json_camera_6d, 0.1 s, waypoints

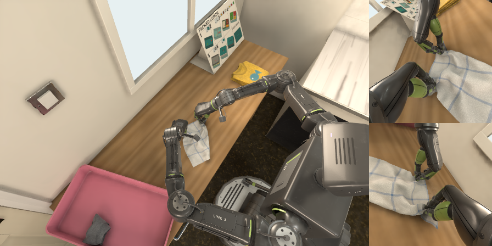R 90 -14 1101, -1 49 87, -100 -6 2, 0, tips 14 40 125, 22 49 125, 6 49 126, -13 47 122, -28 49 109. L -4 56 1077, 4 48 88, -22 86 -46, 0, tips 16 -45 124, 22 -51 126, 7 -46 125, -13 -47 122, -27 -49 109. Base. Camera 980, -1 -49 -87
{"right": {"position": [0.090, -0.014, 1.101], "rotation": [-0.064, 0.868, -0.493, -0.998, -0.061, 0.021], "gripper": 0.000, "thumb": [0.014, 0.040, 0.125], "index": [0.022, 0.049, 0.125], "middle": [0.006, 0.049, 0.126], "ring": [-0.013, 0.047, 0.122], "little": [-0.028, 0.049, 0.109]}, "left": {"position": [-0.004, 0.056, 1.077], "rotation": [0.974, 0.179, -0.138, -0.223, 0.860, -0.459], "gripper": 0.000, "thumb": [0.016, -0.045, 0.124], "index": [0.022, -0.051, 0.126], "middle": [0.007, -0.046, 0.125], "ring": [-0.013, -0.047, 0.122], "little": [-0.027, -0.049, 0.109]}, "base": [0.000, 0.000, 0.000]}

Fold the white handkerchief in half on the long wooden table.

{"right": {"position": [0.090, -0.022, 1.087], "rotation": [-0.064, 0.868, -0.493, -0.998, -0.062, 0.021], "gripper": 0.000, "thumb": [0.019, 0.078, 0.105], "index": [0.018, 0.029, 0.115], "middle": [0.005, 0.036, 0.119], "ring": [-0.013, 0.047, 0.122], "little": [-0.028, 0.049, 0.109]}, "left": {"position": [-0.004, 0.043, 1.052], "rotation": [0.975, 0.176, -0.136, -0.219, 0.861, -0.458], "gripper": 0.000, "thumb": [0.020, -0.077, 0.106], "index": [0.019, -0.030, 0.116], "middle": [0.005, -0.038, 0.120], "ring": [-0.012, -0.048, 0.121], "little": [-0.027, -0.049, 0.109]}, "base": [0.000, -0.001, 0.000]}
